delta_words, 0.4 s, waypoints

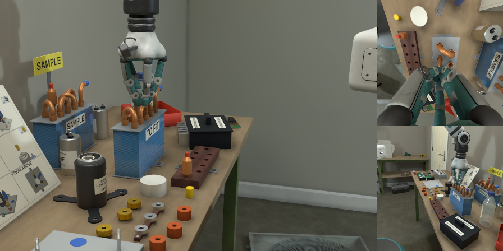R -101 243 1034, 0 100 0, -36 0 93, 5, tips 0 -12 148, 11 -4 151, 2 4 150, -9 11 149, -8 -2 150. Base. Camera 414, 0 29 96, 100 -1 0

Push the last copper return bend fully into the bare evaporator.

R right 6 up 35 near 7 ccw 8 open 14t500493499i506498496m508510498r498504498l492497497 B500500500
